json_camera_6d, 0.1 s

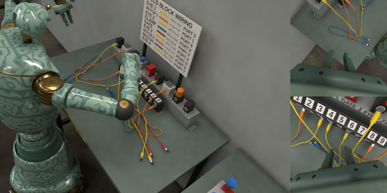R -79 -67 1388, -4 52 86, 97 23 -9, 32. L -467 -455 1519, 20 78 59, -44 61 -66, 32. Base. Camera 1937, 12 -69 -71
{"right": {"position": [-0.079, -0.067, 1.388], "rotation": [0.248, -0.824, 0.509, 0.968, 0.234, -0.092], "gripper": 0.032}, "left": {"position": [-0.467, -0.455, 1.519], "rotation": [0.878, 0.127, -0.462, -0.435, 0.614, -0.658], "gripper": 0.032}, "base": [0.000, 0.000, 0.000]}

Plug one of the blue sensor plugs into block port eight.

{"right": {"position": [-0.133, -0.081, 1.414], "rotation": [-0.035, -0.864, 0.503, 0.993, 0.029, 0.119], "gripper": 0.032}, "left": {"position": [-0.467, -0.455, 1.519], "rotation": [0.878, 0.127, -0.462, -0.435, 0.614, -0.658], "gripper": 0.032}, "base": [0.000, 0.000, 0.000]}
